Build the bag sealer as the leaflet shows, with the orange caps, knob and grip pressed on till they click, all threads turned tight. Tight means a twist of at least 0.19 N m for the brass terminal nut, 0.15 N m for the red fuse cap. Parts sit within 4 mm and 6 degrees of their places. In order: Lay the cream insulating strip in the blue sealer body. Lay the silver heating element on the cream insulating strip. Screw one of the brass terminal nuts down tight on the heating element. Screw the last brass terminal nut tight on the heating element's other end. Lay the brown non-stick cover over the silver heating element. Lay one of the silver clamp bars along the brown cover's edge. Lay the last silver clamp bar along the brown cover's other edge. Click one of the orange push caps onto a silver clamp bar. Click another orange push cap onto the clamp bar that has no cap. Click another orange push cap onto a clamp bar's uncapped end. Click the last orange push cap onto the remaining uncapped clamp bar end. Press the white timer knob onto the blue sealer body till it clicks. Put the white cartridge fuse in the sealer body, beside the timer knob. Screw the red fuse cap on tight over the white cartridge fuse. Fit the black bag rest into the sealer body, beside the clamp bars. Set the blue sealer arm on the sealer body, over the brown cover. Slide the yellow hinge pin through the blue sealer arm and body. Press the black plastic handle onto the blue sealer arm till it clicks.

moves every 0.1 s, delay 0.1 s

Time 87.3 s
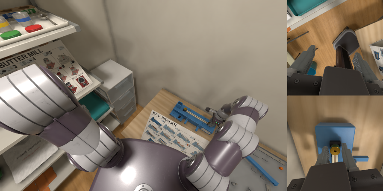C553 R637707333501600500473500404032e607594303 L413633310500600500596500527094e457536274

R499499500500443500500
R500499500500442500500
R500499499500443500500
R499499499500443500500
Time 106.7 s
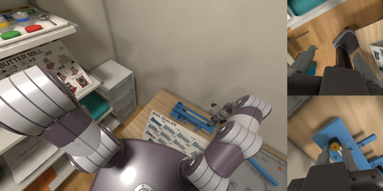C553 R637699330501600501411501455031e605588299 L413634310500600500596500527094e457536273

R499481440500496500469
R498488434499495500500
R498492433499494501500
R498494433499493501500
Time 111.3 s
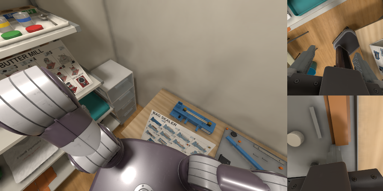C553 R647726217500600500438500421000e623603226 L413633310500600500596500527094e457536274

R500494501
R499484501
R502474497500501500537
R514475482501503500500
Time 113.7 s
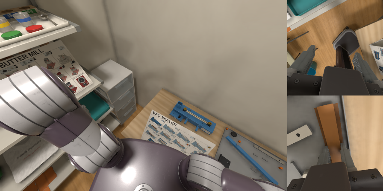C553 R664725196500600500434500425027e623615216 L413633310500600500596500527094e457536274

R500497500
R500488500
R499476502
R495464512
R492456524
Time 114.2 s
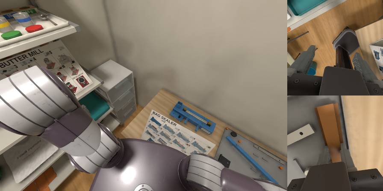C553 R663718197501600499434500425027e622605217 L413633310500600500596500527094e456536274

R487462540
R483473553
R481484560501499501500
R480491562
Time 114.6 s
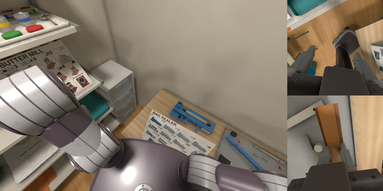C553 R658704215502600499434500425027e621588229 L413633310500600500596500527094e457536274

R479495563e502482538 Le500501500
R480496563
R480497563
R479497563501499501500
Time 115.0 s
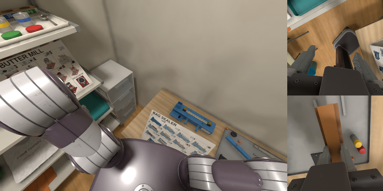C553 R650702242501600499434500425027e621581247 L413634310500600500596500527094e457537274

R479496563
R479496563501499500500
R480497563
R480497563
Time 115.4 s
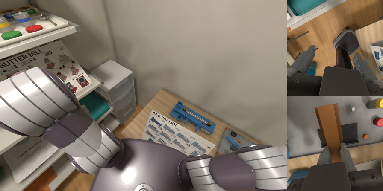C553 R641701269501600499435500424027e617579266 L413634310500600500596500527094e457537274

R479497564501499501500
R479497563
R480497563
R480497563502499500500
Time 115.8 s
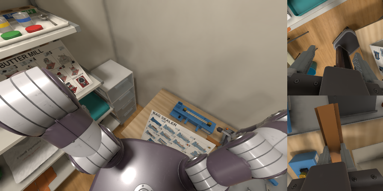C553 R633700296501600499436500423027e609579285 L413634310500600500596500527094e457537274

R480497563
R479497563
R480497563
R480498562501499501500
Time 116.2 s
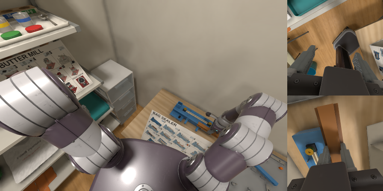C553 R624699323501600500436501423027e600582300 L413634310500600500596500527094e457537273

R480500560
R482504556
R488510539
R493514520
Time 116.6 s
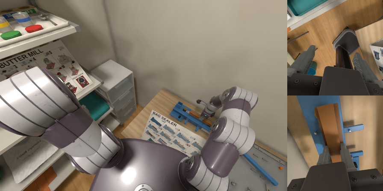C553 R617700347500600500437500422027e593590311 L413634310500600500596500527094e457537273

R497510507
hold
hold
R499499500
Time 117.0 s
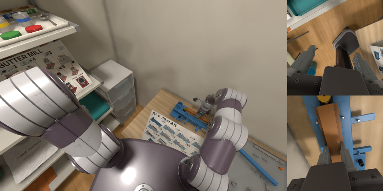C553 R616704350500600501437501422027e592593312 L413634310500600500596500527094e457537273

R500500500
R500503500
R500506499
R500508498
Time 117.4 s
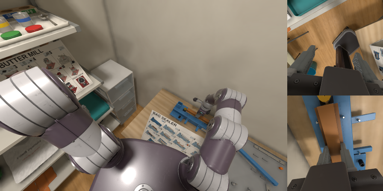C553 R616705351500600500437501422027e593595313 L413634310500600500596500527094e457537273

R500510499
R499512499
R499511499
R500506500
